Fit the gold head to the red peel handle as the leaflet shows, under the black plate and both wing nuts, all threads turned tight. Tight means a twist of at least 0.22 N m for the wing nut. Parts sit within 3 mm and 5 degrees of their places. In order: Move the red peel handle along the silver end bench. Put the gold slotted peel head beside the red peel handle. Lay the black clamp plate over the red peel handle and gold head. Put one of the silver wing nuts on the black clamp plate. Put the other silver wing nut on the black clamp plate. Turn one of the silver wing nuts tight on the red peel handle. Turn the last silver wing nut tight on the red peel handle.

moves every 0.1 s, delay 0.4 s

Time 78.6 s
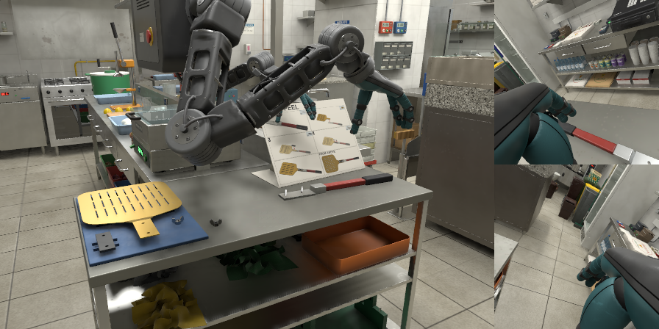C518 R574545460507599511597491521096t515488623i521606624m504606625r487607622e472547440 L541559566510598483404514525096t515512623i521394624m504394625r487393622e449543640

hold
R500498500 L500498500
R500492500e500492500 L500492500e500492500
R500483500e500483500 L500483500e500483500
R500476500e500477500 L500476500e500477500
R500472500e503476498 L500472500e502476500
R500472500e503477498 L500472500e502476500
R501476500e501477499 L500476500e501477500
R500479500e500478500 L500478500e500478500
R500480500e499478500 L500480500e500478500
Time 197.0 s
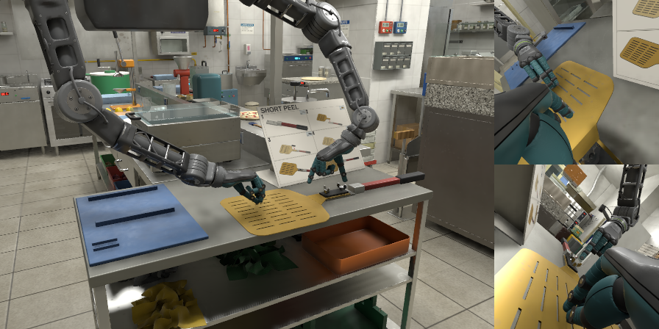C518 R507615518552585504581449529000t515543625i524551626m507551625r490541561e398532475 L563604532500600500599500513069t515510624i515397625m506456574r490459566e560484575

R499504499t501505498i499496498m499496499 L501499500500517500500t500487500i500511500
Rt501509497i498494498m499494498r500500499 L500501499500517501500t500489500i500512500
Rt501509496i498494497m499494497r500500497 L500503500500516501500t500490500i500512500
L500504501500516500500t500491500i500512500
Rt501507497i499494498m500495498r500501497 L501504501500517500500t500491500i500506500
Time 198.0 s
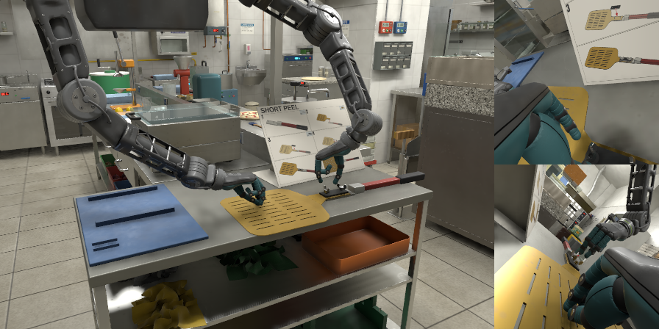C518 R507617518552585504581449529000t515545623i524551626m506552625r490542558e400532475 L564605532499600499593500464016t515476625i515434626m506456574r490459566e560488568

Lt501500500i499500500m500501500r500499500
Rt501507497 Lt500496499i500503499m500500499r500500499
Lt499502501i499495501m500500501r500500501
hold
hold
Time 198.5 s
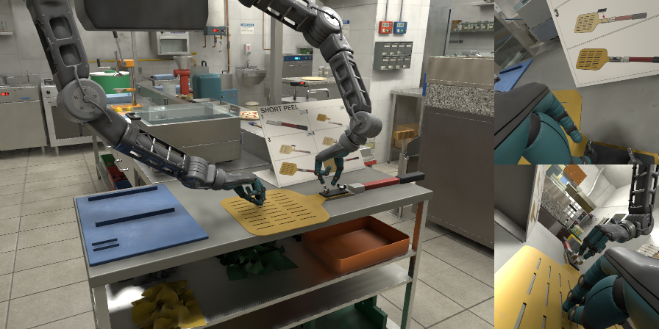C518 R507617518552585504581449529000t515545623i525550625m505551625r490543556e400532475 L564605532500600500591500459006t515469623i516441624m506456573r490460565e560488568

hold
R499504500i498496499 L500507500500501501500
R499506500t502506497 L500513500500503501500
R499508500m499497498 L500516500500510500500
R500508500 L501514501500519500500
R500507500t501500500i499496498m500498499r500500501 L501509501500535500500
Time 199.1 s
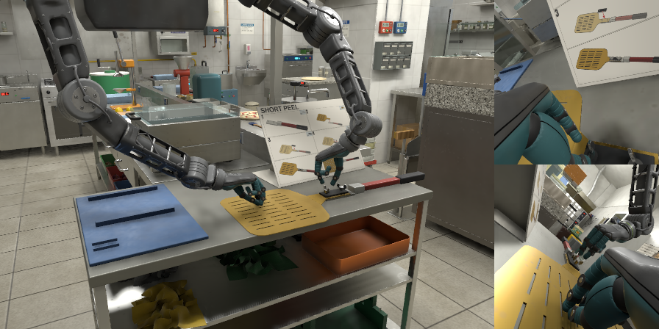C518 R507617518553585504581449529000t515546622i525551626m505551625r490543556e401532475 L564606532500600500591500459009t515471624i515437625m506456574r490460566e560489567

Rm501497499r500499502 L500504501500551500500
Rr500499503 L500500500500560500500
Rt501501501 L501500500500562500500
Ri498496499 L501500500500562500500t500499500
Rr500500501 L501500501500562500500
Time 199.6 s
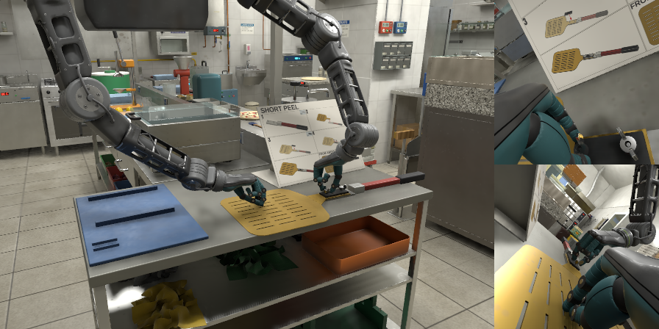C518 R507618518553585504580448529000t515548621i525551626m505552625r490543556e402532475 L564612532499600500563500423010t515471625i515436625m506456574r490460566e559493561

Rm501496498 L501499501500561500500
Rt501500501i498494498m501495498 L501500501500557500500e504491505
L501500500500537500500
L501500500500516499500
Lt498498499
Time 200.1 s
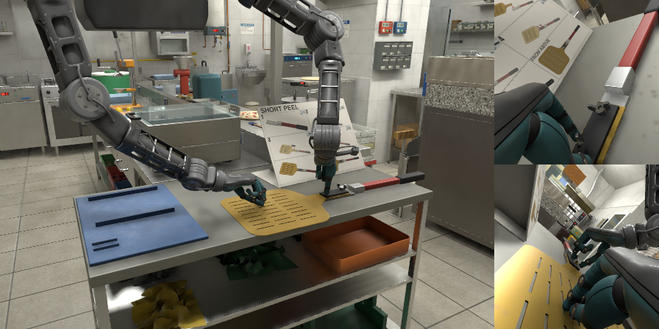C518 R507618518553585504580448529000t515549621i525552626m505553626r490542559e402532475 L564612532499600500461500408010t516471625i515436625m506456574r490460566e560491560

hold
L501499501500499500500
Li500501500
hold
L500500500
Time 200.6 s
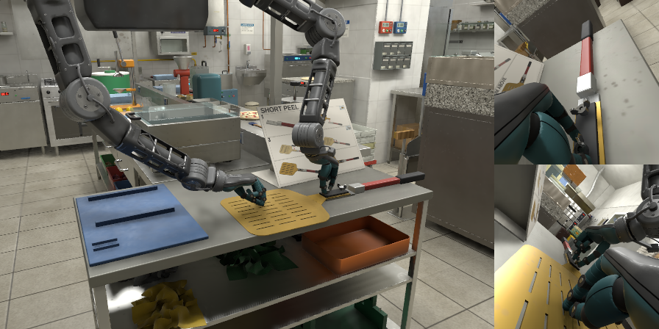C518 R507618518553585504580448529000t515550622i525552626m506554626r490542559e402532475 L564612532500600500433500426010t515471624i515436625m506456574r490460566e561489561

hold
L501498500500487500500
L501496501500464500500
L501493500500445499500
L499491500500438499500
L499490500500437500500t501501501i500499500
R498507500 L499491501500437500500
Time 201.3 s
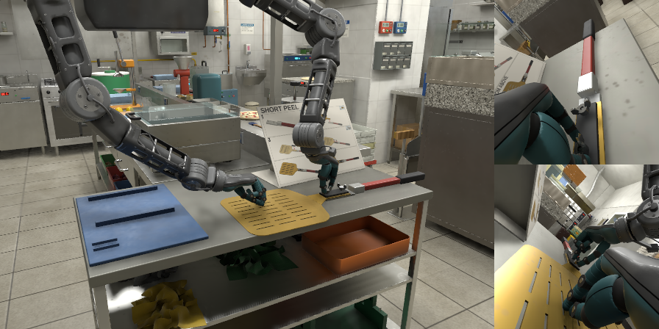C518 R507618518553585504580448529000t515550622i525552626m506554626r490542559e402532475 L564611532500600500442500418009t515470624i515436626m506456574r490460566e561490560

L500492500500437500500t501501500
L499494500500437500500
L500497499499436500500
L500499500499436500500
L500500500500437500500
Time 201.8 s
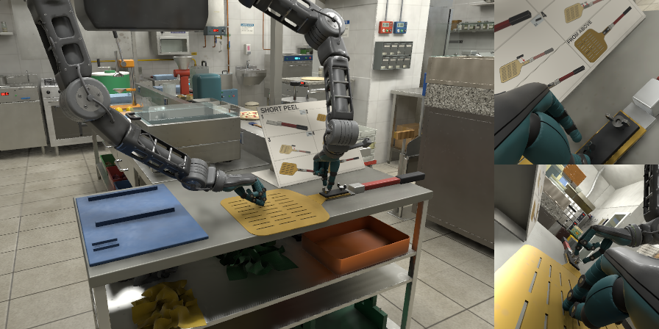C518 R507618518553585504580448529000t515550622i525552626m506554626r490542559e402532475 L564607532500600500544500410009t515471625i515436625m506456574r490460566e560490562

L500500500500437500500
L500500500500437499500
L500500501499436499500
L500500500499438499500
L500500500499442500500
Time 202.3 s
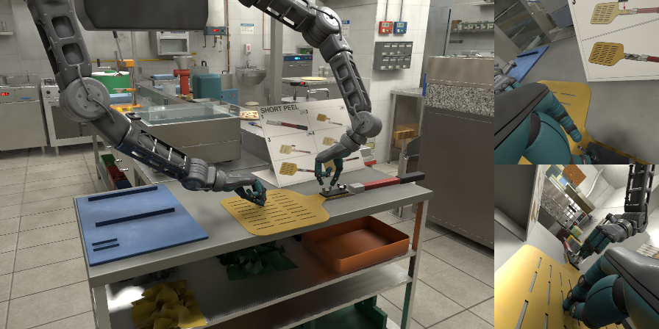C518 R507618518553585504580448529000t515550622i525552626m506554626r490542559e402532475 L563606532500600501600500498009t515471624i515436625m506456574r490460566e559487573

L500500501500454500500
L500500502500475500500
L500500501500492499500
hold
hold
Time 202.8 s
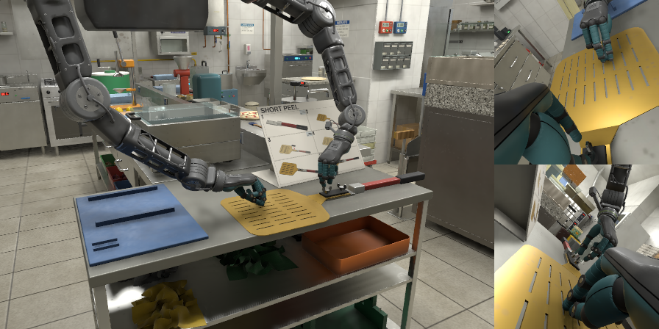C518 R507618518553585504580448529000t515550622i525552626m506554626r490542559e402532475 L563606531499600500552500585009t515471624i515436625m506456574r490460566e557478586

hold
L501500501
L502502501
L502506501
L501511501499502500500
L500514501500508500500
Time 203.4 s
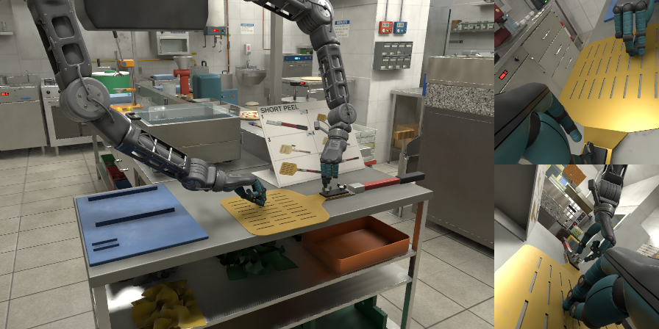C518 R507618518553585504580448529000t515550622i525552626m506554626r490542559e402532475 L563606532500600500540500592009t515471624i515436625m506456574r490460566e557478587

L500514500500518500500
L501509499500535500500e504516477
L500504500500551501500
L501500499500559500500
L500500500501561500500
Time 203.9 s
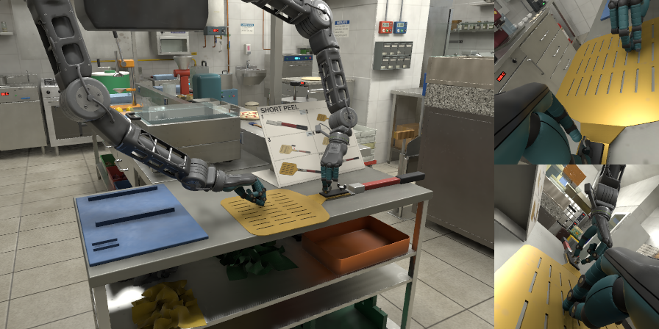C518 R507618518553585504580448529000t515550622i525552626m506554626r490542559e402532475 L564611532500600500547500588009t515471624i515436625m506456574r490460566e556484584

L501500500501562500500i500501500
L501500500501562500500t498499501
L501500501501562500500t498499500
L500500500501561500500t497499500
L500500500501561501500i500502499
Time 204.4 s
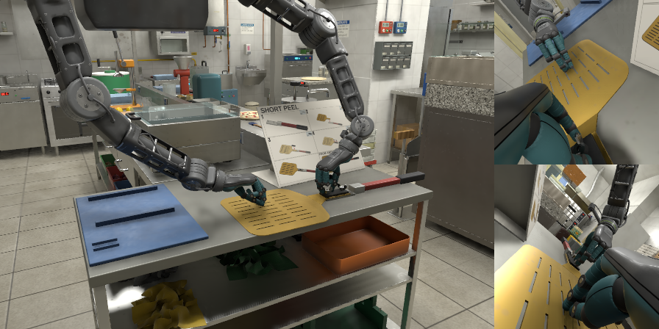C518 R507618518553585504580448529000t515550622i525552626m506554626r490542559e402531475 L564612532500600499598500518010t516471624i515435626m506456574r490460566e558491569

L500500500501562501500
L500500500500562500500i500502499
L499500500500562500500
L499500500500561500500i500503500e505493495
L499500500501561500500
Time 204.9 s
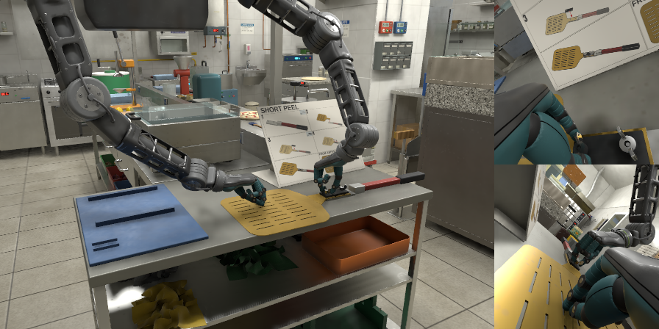C518 R507618518553585504580448529000t515550622i525552626m506554626r490542559e402531475 L564612532499600500563500423010t515470625i515435626m506456574r490460566e559493558

L500500500500561500500
L499500501500553501500
L499497501500513500500i500502499
L499494501500469500500
L500492500500442499500
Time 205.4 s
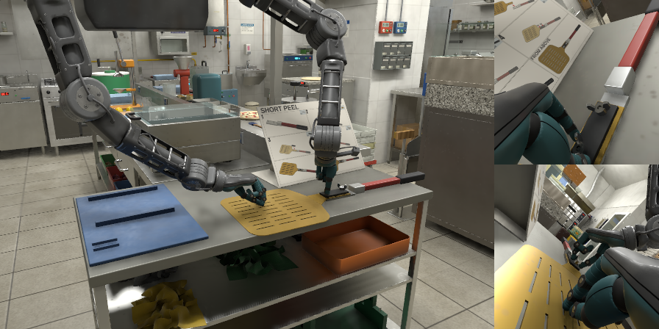C518 R507618518553585504580448529000t515550622i525552626m506554626r490542559e402532475 L564612532500600500462500407009t515470625i515436626m506456574r490460566e561490557

L500491501500436500500t501500500
L499490500500435500500i500499500
L499491501500435500500i500498500
L499493501500435500500
L500496502500436500500
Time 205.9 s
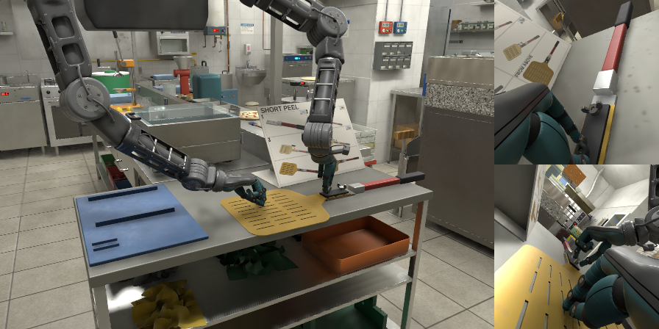C518 R507618518553585504580448529000t515550622i525552626m506554626r490542559e402532475 L564610532501600500481500402008t514470624i515438625m506456574r490460566e561489558

L500498500500436500500
L500499500500435500500
L500500500499435500500
L501500501499435500500
L501500501500435500500
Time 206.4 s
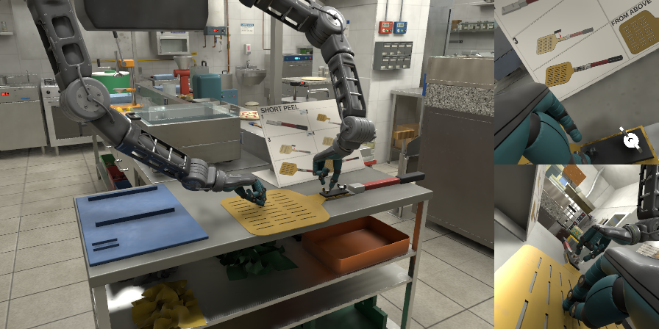C518 R507618518553585504580448529000t515550622i525552626m506554626r490542559e402532475 L564607532500600500572500430009t515470624i516436625m506456574r490460566e561488563

L501499501500436500500
L501499500499438499500
L502500500499444499500
L502500502500463500500
L501500502500484500500
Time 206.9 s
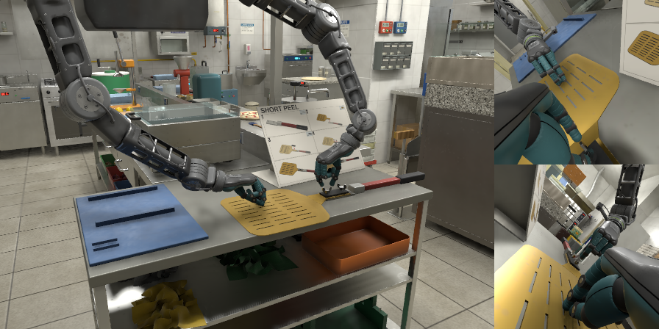C518 R507618518553585504580448529000t515550622i525552626m506554626r490542559e402532475 L564607532499600500590500543009t515470624i516436625m506456574r490460566e559483579

hold
hold
hold
hold
hold
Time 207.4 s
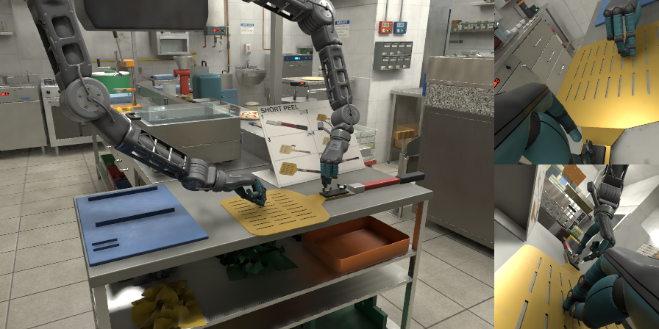C518 R507618518553585504580448529000t515550622i525552626m506554626r490542559e402532475 L564606532500600500546500589009t515470624i516436625m506456574r490460566e557478585

L501506501500497500500
L501511501500496500500
L500514501500503500500
L500511500500516500500e502512486
L500507499500535500500
L500502499500550500500
L500501500501558500500
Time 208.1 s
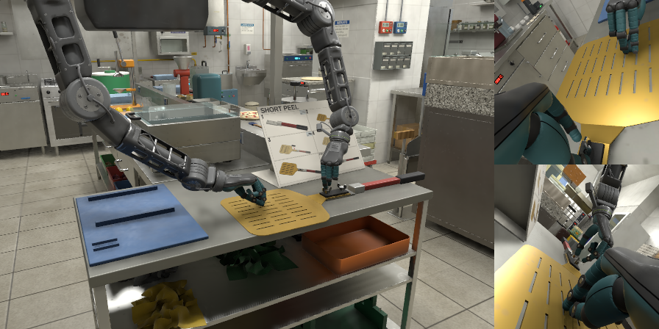C518 R507618518553585504580448529000t515550622i525552626m506554626r490542559e402532475 L564609532500600500544501590009t515470624i516436625m506456574r490460566e556481585

L500500500501561500500i500500501
L500500501501562500500
L500500501501561500500
L500501501501561501500
L500501501501561501500i500502500
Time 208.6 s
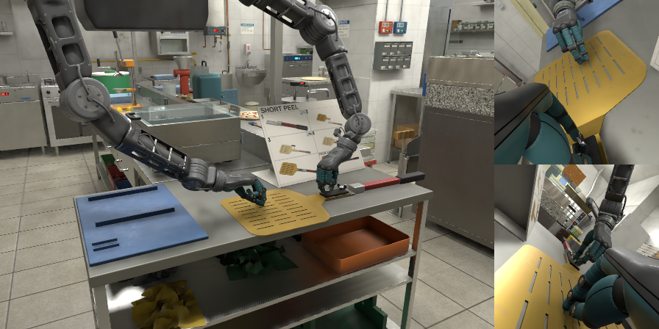C518 R507618518553585504580448529000t515550622i525552626m506554626r490542559e402532475 L564612532500600499593500538010t516471625i515436625m506456574r490460566e559488572

L500500501501561500500i500502499
L500500501501561500500t499500500
L500500500501561500500i500502499e504496486
L500500500500561500500
L500500500500560500500
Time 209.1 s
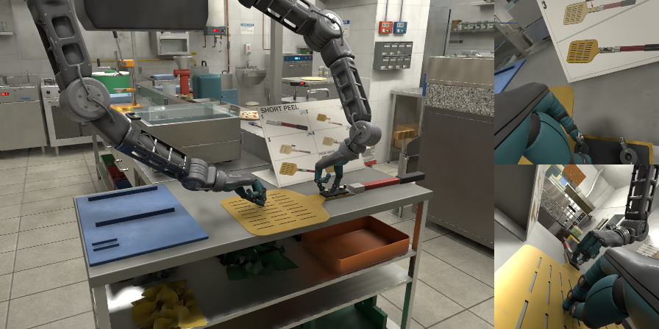C518 R507618518553585504580448529000t515550622i525552626m506554626r490542559e402532475 L564612532499600500578500438010t515470625i515435626m506456574r490460566e560491559

L500500501500560500500t499499499
L500500500500560500500
L500500500500552500500
L500498500500512500500
L500495501500468499500t498499500
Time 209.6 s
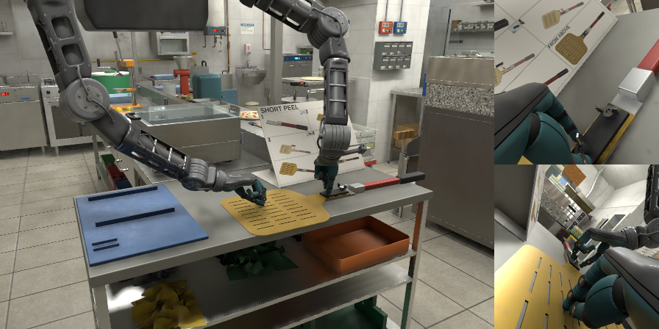C518 R507618518553585504580448529000t515550622i525552626m506554626r490542559e402532475 L564612532500600500484500401010t515471625i515436625m506456574r490460566e562489556

L501491500500442499500t498498500
L499490501500437499500t500500501i500499500e501497499
L500490501500436500500
L500491500500435500500t501501500
L500494501500435500500
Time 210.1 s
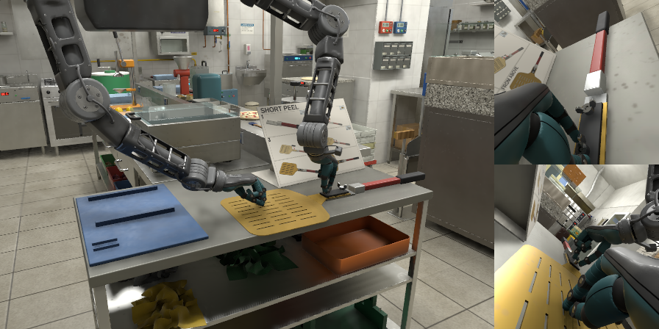C518 R507618518553585504580448529000t515550622i525552626m506554626r490542559e402532475 L564610532500600500462500408008t514470624i515437625m506456574r490460566e562488557

L500496501500436500500
L500498500500436500500
L500499501500435500500
L500500500499435500500
L501500501499436499500
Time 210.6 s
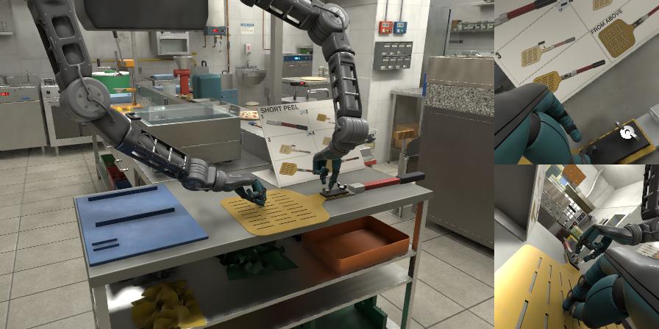C518 R507618518553585504580448529000t515550622i525552626m506554626r490542559e402532475 L564606532500600500565500424009t515470624i515436625m506456574r490460566e562487561

L501500500500436499500
L501500500500436500500
L501500500499439500500
L502500501499444500500
L502500502500463499500
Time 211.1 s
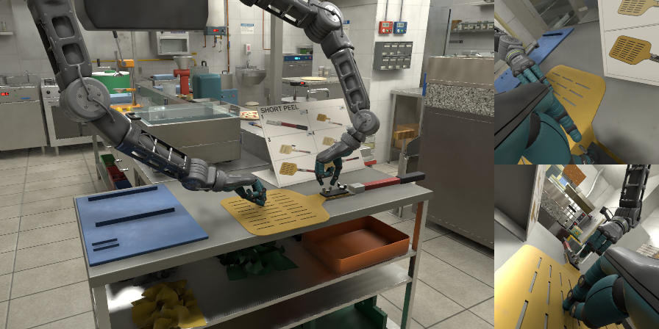C518 R507618518553585504580448529000t515550622i525552626m506554626r490542559e402532475 L563606532500600500597500524009t515471624i515436625m506456574r490460566e560482575

L501500502500483499500
hold
hold
hold
L501507501500497501500
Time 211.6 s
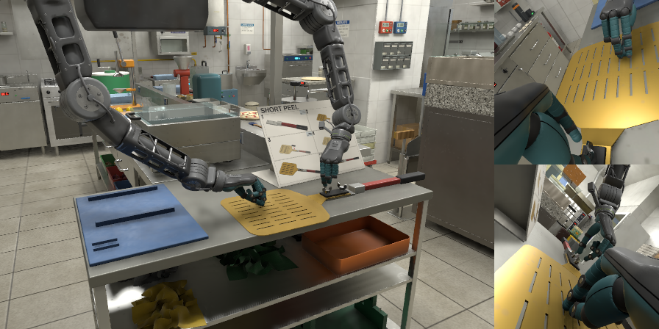C518 R507618518553585504580448529000t515550622i525552626m506554626r490542559e402532475 L564606532500600500546500589009t515471624i515436625m506456574r490460566e558477585

L501513501500496501500
L500515501500504500500
L500513500500516500500
L500508499500535500500
L499503499500551500500
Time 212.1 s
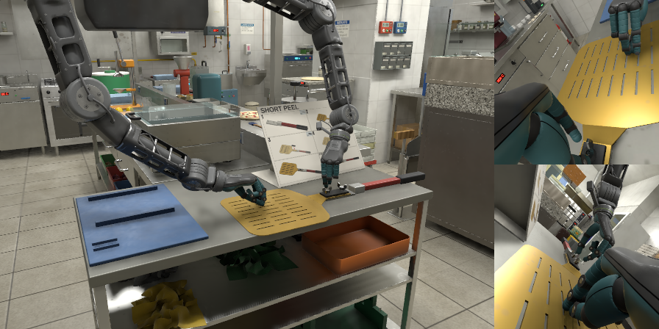C518 R507618518553585504580448529000t515550622i525552626m506554626r490542559e402532475 L564608533499600500542500591009t515471624i515436625m506456574r490460566e558479584

L501500500500560500500e508513465
L501500500501563500500
L501500500501563500500t499499500
L500500501501563500500
L500500501501563500500
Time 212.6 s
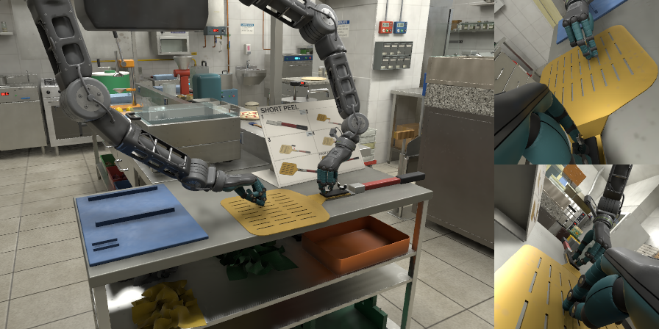C518 R507618518553585504580448529000t515550622i525552626m506554626r490542559e402532475 L564612532500600499588501548010t516471624i515436625m506456574r490460566e559486574

L501500501501563500500
L500500501501563500500t498499500
L500500501501563500500
L500500500501563500500i500501500
L500500500501562500500e503495489
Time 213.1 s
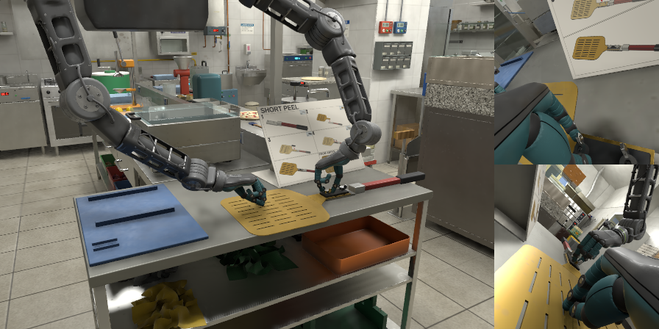C518 R507618518553585504580448529000t515550622i525552626m506554626r490542559e402532475 L564612532500600499583500445010t516470624i515435625m506456574r490460566e561490559

L500500500500562501500
L500500500500562501500i500501500
L500500501500562500500
L499500500500554500500
L499498501500514500500i500502500
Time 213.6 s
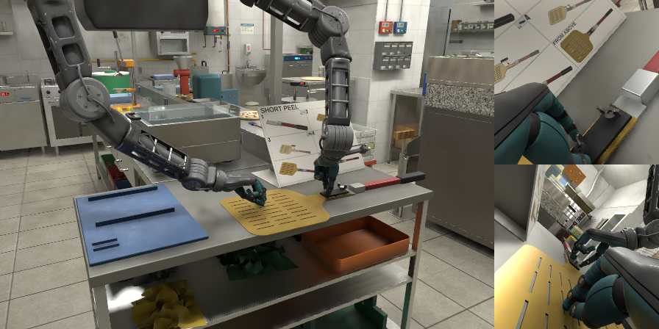C518 R507618518553585504580448529000t515550622i525552626m506554626r490542559e402531475 L564612532500600500489500401009t515470625i515435625m506456574r490460566e562488553

L500495501500469499500e501499497
L501491501500442499500i500501500e501499497
L500490500500436499500t501500500i500499500
L499490501500435500500
L499491501500435500500
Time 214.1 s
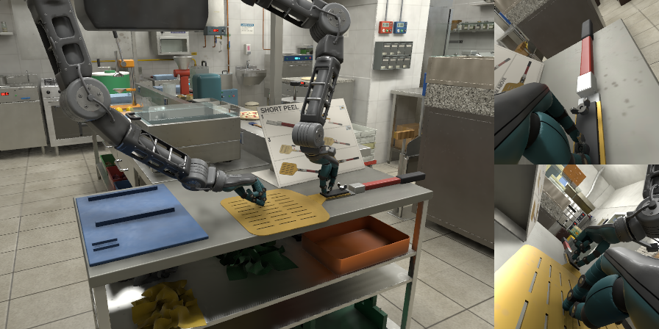C518 R507618518553585504580448529000t515550622i525552626m506554627r490542559e402532475 L564611532500600500446500416008t514470625i515437626m506456574r490460566e563486554

L500493501500435500500
L500496500500436500500
L500498500500436500500
L500499501500436500500
L500500501499435500500
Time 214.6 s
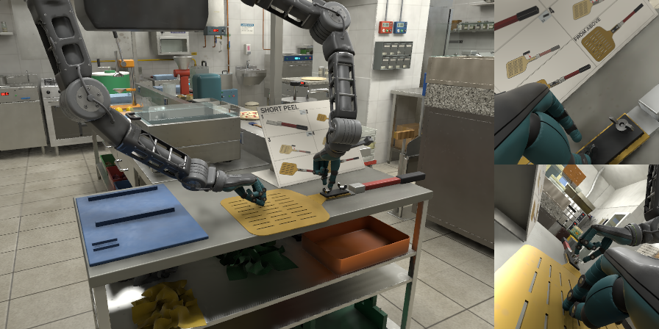C518 R507618518553585504580448529000t515550622i525552626m506554626r490542559e402532475 L564607532501600500551500414009t515470625i515436626m506456574r490460566e563486558

L500500501499435499500
L501500500500435499500
L501500500500436500500
L501500500499438500500
L501500501499444499500
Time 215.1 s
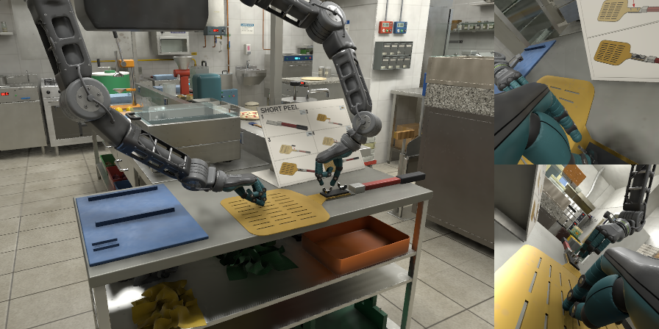C518 R507618518553585504580448529000t515550622i525552626m506554627r490542559e402532475 L564606532500600500600500507009t515470625i515436626m506456574r490460566e562484570

L502500502500464499500
L501500502500485500500
hold
hold
hold
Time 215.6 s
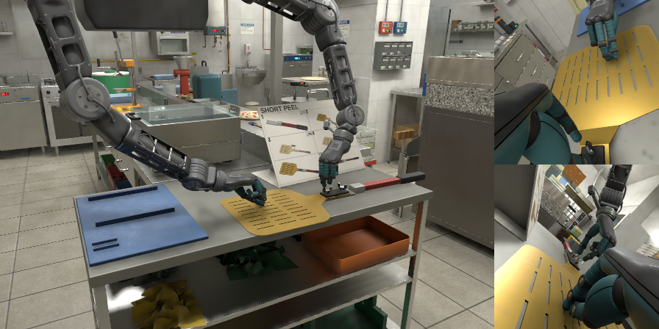C518 R507618518553585504580448529000t515550622i525552626m506554627r490542559e402532475 L564606533500600501553499585009t515470625i515436626m506456574r490460566e559477583

L501506500500497500500
L501512501500496500500
L500515501500504500500
L500513500500516499500e501514485
L501508498499534500500e504514477
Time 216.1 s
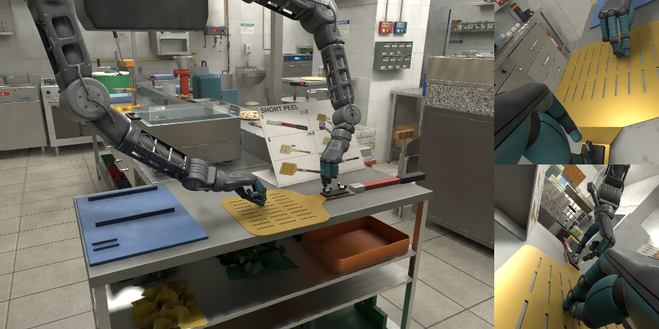C518 R507618518553585504580448529000t515550622i525552626m506554627r490542559e402532475 L564606533500600500551500586009t515470625i515436626m506456574r490460566e559477583

L500503498500550500500e506514470
L500501500500559500500
L501500500501561500500t499500500
L500500501501561501500t498500500
L500500501501561500500
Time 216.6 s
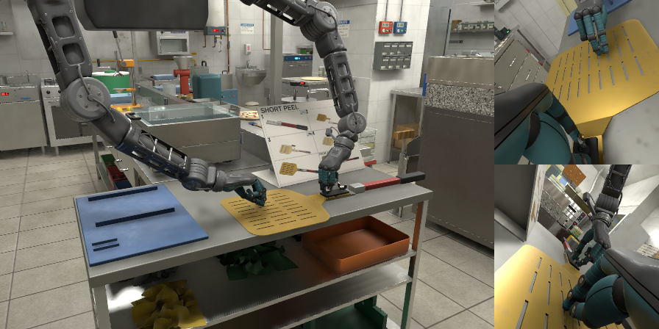C518 R507618518553585504580448529000t515550622i525552626m506554627r490542559e402532475 L564612532500600499580501560009t516470625i515436626m506456574r490460566e560485575

L500500501501561500500
L501500501501561500500
L501500500501561500500t498500499i500501499e504497476
L500500501501561500500
L500500500501561500500
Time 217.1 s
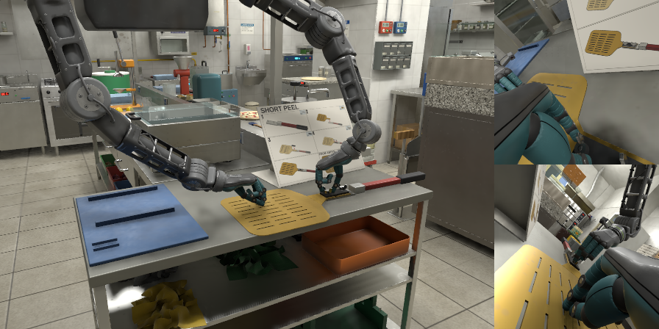C518 R507618518553585504580448529000t515550622i525552626m506554627r490542559e402531475 L564612532500600499592500460010t516471625i515435626m506456574r490460566e561489560

L500500501501560500500i500502500
L501500500500560500500t501496499i501503499
L501500500500560500500t501491498i501508498m500500497r500500498
L500500500500561500500t502486496i502513496r500500497
L500499500500553500500m500500497
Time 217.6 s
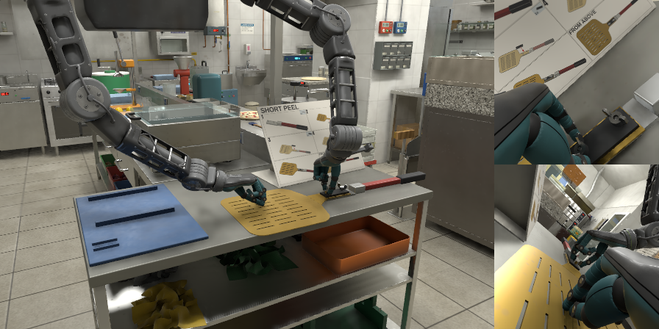C518 R507618518553585504580448529000t515550622i525552626m506554627r490542559e402532475 L564612532500600500510500400010t514471624i515436625m506456574r490460566e563487551

L500497501500512500500m500500497r500500497
L501494500500468499500t500491498i501508498m500500497r500500497e501498498
L501491500500442499500t500492498i501505498m500500497e501498497
L500490500500436499500t500498500i500501500m500500497r500500497e500499504
L499490501500435500500t500501501m500500497e500499509
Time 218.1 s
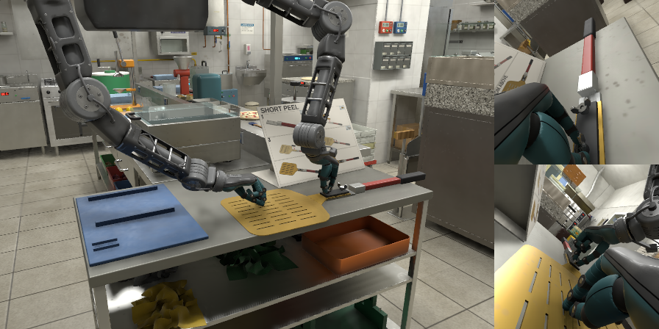C518 R507618518553585504580448529000t515550622i525552626m506554627r490542559e402532475 L564612532499600500434500425004t516467623i516441624m506456571r490460563e564485552

L499492501500435500500t499510503i498491503m500500506r500500506
L500493500500435500500r500501506
L499496500500435500500r500500506
L499498500500436500500i500498500
L500499500500436500500m500500501
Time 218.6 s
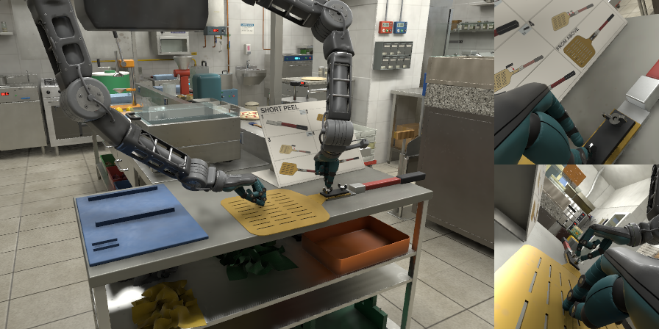C518 R507618518553585504580448529000t515550622i525552626m506554627r490542559e402532475 L564607533500600500532500405000t516463623i516442624m507456567r490460560e564484554

L501500500499435500500
L501500500499435499500
L500500500500435499500
L500500500500436500500
L501500500499438500500
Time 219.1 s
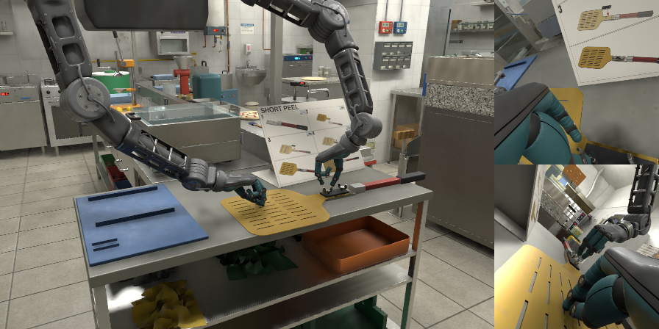C518 R507618518553585504580448529000t515550622i525552626m506554627r490542559e402532475 L564606532500600500599500486009t515470625i515436625m507456574r490460566e563484565

L502500500499444499500
L502500501500463499500
L501500502500484500500
hold
L500500500
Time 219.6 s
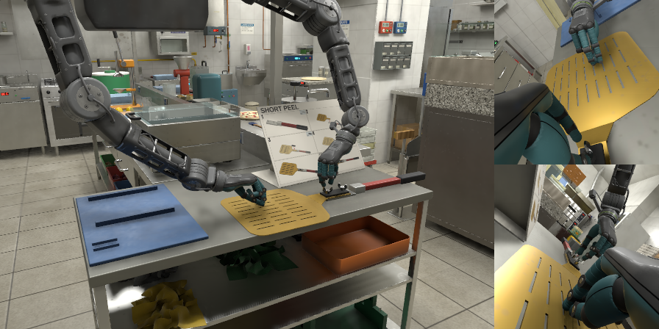C518 R507618518553585504580448529000t515550622i525552626m506554627r490542559e402532475 L564606532500600500561500579009t515470625i515436625m507456574r490460566e560477581

hold
hold
R498508499 L500506499500502500500
R498509499 L501512499500505500500
L501515499500511500500
R497510499 L501513500500518500500e502514482
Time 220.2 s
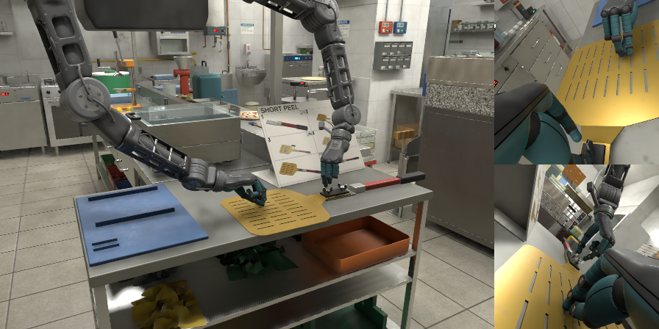C518 R507618518553585504580448529000t515550622i525552626m506554627r490542559e402532475 L564606533500600500549500587009t515470625i515436625m507456574r490460566e559477582

L500508500500534500500e504513476
L500503499500548500500
L500500500500557500500
L500500500501558500500
L500500500501559500500
